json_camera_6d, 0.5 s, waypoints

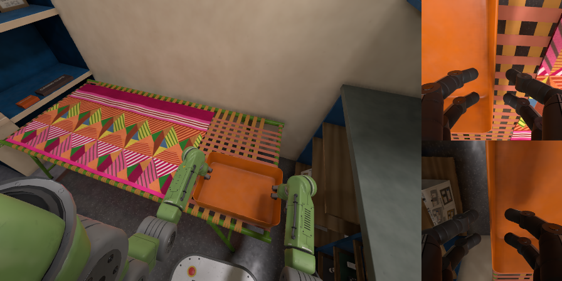R 345 271 853, 8 42 90, -95 -23 20, 33, tips 19 -24 147, 18 25 147, -18 25 146, -18 -23 147. L -49 175 934, 9 42 90, -95 -23 20, 34, tips 19 25 146, 18 -25 146, -18 -25 147, -18 24 147. Base. Head 14 50. Camera 1359, 0 -64 -77
{"right": {"position": [0.345, 0.271, 0.853], "rotation": [-0.294, 0.877, -0.380, -0.952, -0.234, 0.198], "gripper": 0.033, "thumb": [0.019, -0.024, 0.147], "index": [0.018, 0.025, 0.147], "middle": [-0.018, 0.025, 0.146], "ring": [-0.018, -0.023, 0.147]}, "left": {"position": [-0.049, 0.175, 0.934], "rotation": [-0.296, 0.876, -0.381, -0.951, -0.234, 0.201], "gripper": 0.034, "thumb": [0.019, 0.025, 0.146], "index": [0.018, -0.025, 0.146], "middle": [-0.018, -0.025, 0.147], "ring": [-0.018, 0.024, 0.147]}, "base": [0.000, 0.000, 0.000], "head": [0.243, 0.871]}

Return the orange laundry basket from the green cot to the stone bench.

{"right": {"position": [0.346, 0.286, 0.881], "rotation": [-0.299, 0.879, -0.373, -0.950, -0.238, 0.201], "gripper": 0.030, "thumb": [0.019, -0.024, 0.147], "index": [0.018, 0.023, 0.146], "middle": [-0.018, 0.024, 0.146], "ring": [-0.018, -0.023, 0.147]}, "left": {"position": [-0.047, 0.190, 0.962], "rotation": [-0.295, 0.878, -0.377, -0.952, -0.234, 0.200], "gripper": 0.029, "thumb": [0.019, 0.023, 0.146], "index": [0.018, -0.023, 0.146], "middle": [-0.018, -0.023, 0.147], "ring": [-0.018, 0.023, 0.147]}, "base": [0.000, 0.000, 0.001], "head": [0.241, 0.870]}
